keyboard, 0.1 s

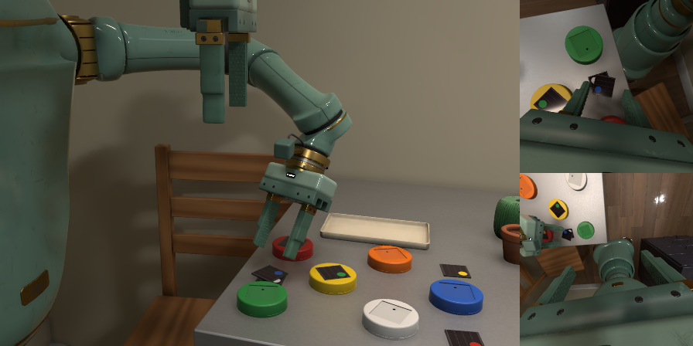R -35 71 541, 0 100 0, -15 0 -99, 110. L 24 312 714, -36 87 -34, -70 0 72, 54. Camera 357, 0 27 96, 100 0 0

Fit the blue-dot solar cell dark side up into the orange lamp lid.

L> f4 s1
